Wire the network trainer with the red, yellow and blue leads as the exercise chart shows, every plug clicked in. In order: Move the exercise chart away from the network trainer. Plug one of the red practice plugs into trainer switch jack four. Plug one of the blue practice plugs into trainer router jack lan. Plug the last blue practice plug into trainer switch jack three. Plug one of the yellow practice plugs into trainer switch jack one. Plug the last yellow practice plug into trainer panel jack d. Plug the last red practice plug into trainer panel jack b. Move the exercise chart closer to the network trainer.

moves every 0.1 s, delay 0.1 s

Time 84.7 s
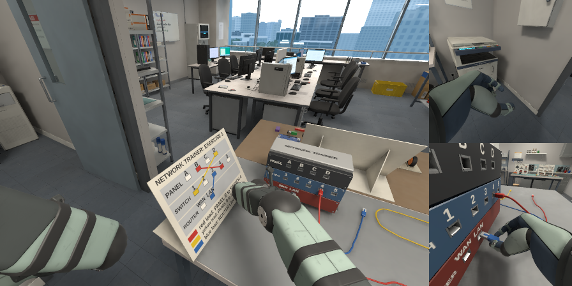C530 R579642378543570558582497443002t515529604i515550605m505537552r492536547e535576312 L398599305443561555570500572019t513483604i513439605m506463562r492466556e450517266

R498498491
Re497498499
hold
hold
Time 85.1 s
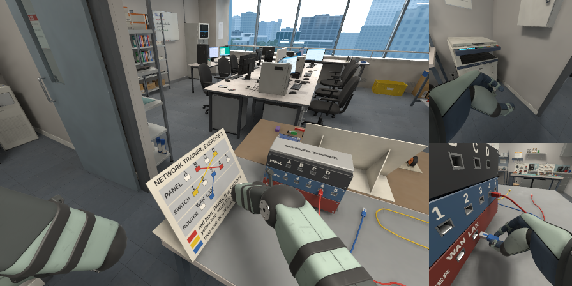C530 R578642375542569558582497443002t515529604i515550605m505537552r492536547e535572312 L398598304443561555570500572019t513483604i513439605m506463562r492466556e449517265

R498498494499493499500
R495497489499487497500
R496496490499489498500
hold
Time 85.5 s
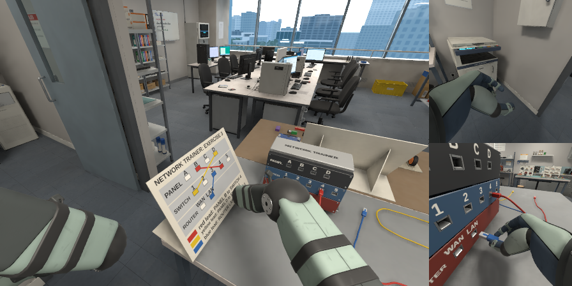C531 R577641373538569561587495451002t515529604i515550605m505537552r492536547e535566311 L398598304443561555570500572019t513483604i513439605m506463562r492466556e449517265

hold
hold
R499500499
hold
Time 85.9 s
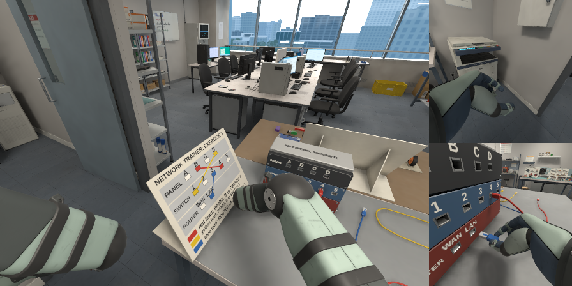C530 R576641373536570562589494454002t515529604i515550605m505537552r492536547e536564311 L398598304443561555570500572019t513483604i513439605m506463562r492466556e450517265

hold
hold
hold
R499499499
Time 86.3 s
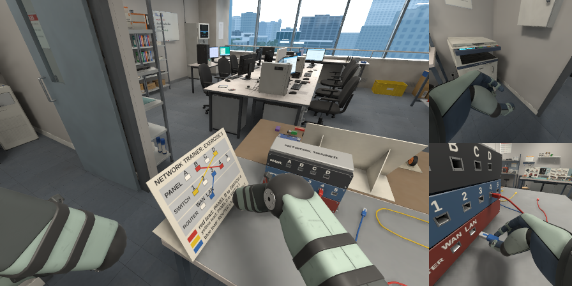C530 R576641373536570562589495454002t515529604i515550605m505537552r492536547e536564311 L398598304443561555570500572019t513483604i513439605m506463562r492466556e450517265

hold
hold
R502500502
R504500506
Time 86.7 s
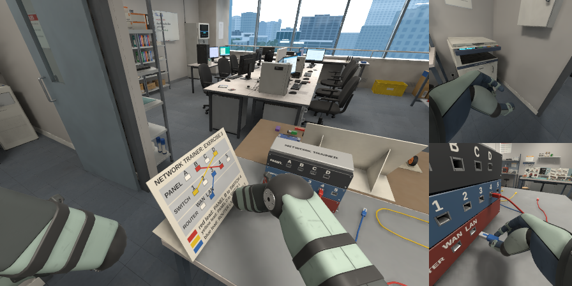C530 R576641373536570562589494454002t515529604i515550605m505537552r492536547e536564311 L398598304443561555570500572019t513483604i513439605m506463562r492466556e450517265

R506500508
R506500508
R505500507
R503499505
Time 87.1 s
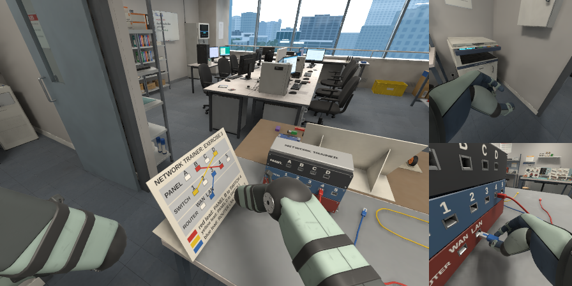C530 R578641377536570562589494454002t515529604i515550605m505537552r492536547e536567311 L398598304443561555570500572019t513483604i513439605m506463562r492466556e449517265

R503499504
R503499504
R503499504
R503499504
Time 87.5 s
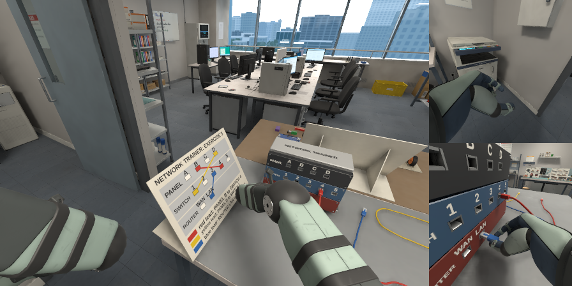C530 R579641379536570562589494454002t514529604i515550605m505537552r492536547e536569312 L398598304443561555570500572019t513483604i513439605m506463562r492466556e450517266

hold
hold
hold
hold
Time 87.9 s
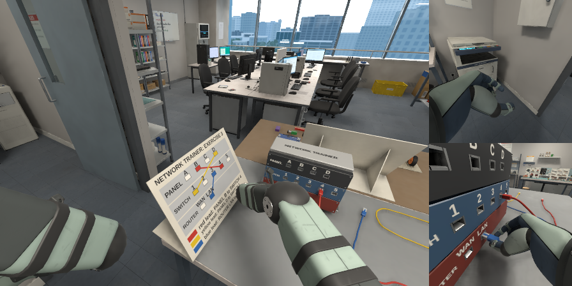C530 R580641380536570562589494454002t514529604i515550605m505537552r492536547e536570312 L398598304443561555570500572019t513483604i513439605m506463562r492466556e450517266

R501500500507500497500t501513496i501486495
R501501500513500494500t501511496i500488495
R500502500515500493500t502509497i501490496
R500501500516501493500i501491497
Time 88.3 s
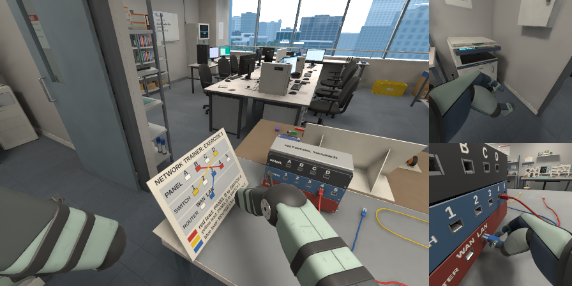C530 R580641380540561569588495454003t513529604i513550605m505537552r492536547e536572312 L398598304443561555570500572019t513483604i513439605m506463562r492466556e450517266

R501501499516501493500t500509497
R501501499516500493500t500508498e489526498
R502501500516500493500i502492498
R501501500516500493500t501507498
